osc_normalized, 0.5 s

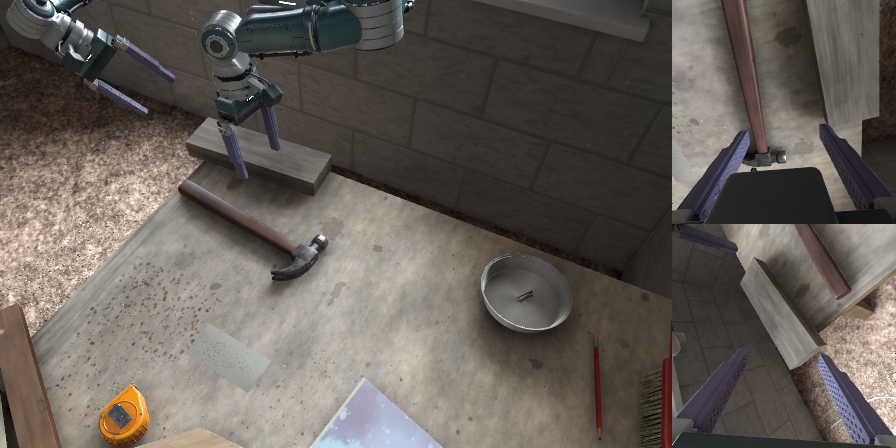R 324 -169 172, -37 57 -73, 54 -51 -67, 80. L 352 81 139, 3 16 -99, -99 13 -1, 80. Camera 902 518 793, -56 -29 -77, -46 89 1

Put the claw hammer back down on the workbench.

done
